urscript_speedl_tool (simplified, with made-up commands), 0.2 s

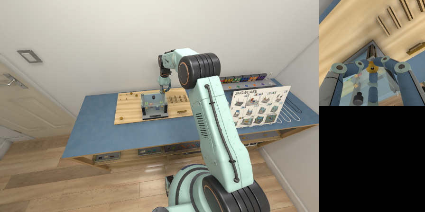R 34 597 596, 0 100 -1, 50 -1 -86, 17, tips 0 -15 146, 16 3 146, -14 12 147. Base. Head -7 53. Camera 764, 0 80 60, 100 0 0

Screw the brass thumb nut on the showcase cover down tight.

speedl(in_tool([0.000, 0.000, 0.000, 0.00, 0.00, 0.00]), a=5)
rq_move(217)
set_thumb([0.000, -0.037, 0.011])
set_index([0.056, 0.007, 0.017])
set_middle([-0.045, 0.039, 0.018])
set_base([0.000, 0.000, 0.00])
set_head([0.00, 0.00])
